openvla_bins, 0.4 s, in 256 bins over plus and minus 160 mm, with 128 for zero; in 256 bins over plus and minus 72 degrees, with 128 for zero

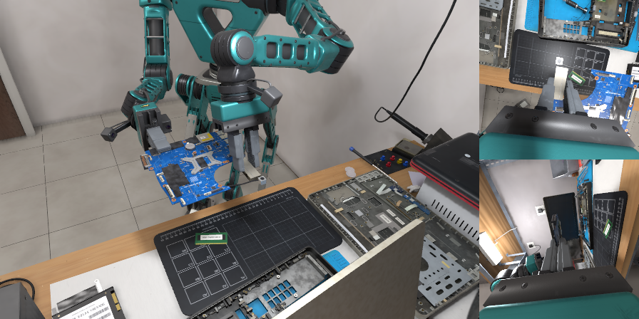R -157 -20 679, 48 55 -69, -3 79 61, 5. L 12 5 638, 11 93 34, -88 26 -40, 22. Camera 1319, 4 -79 -62

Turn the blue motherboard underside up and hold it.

128 128 128 128 128 128 1 128 128 129 128 129 127 118
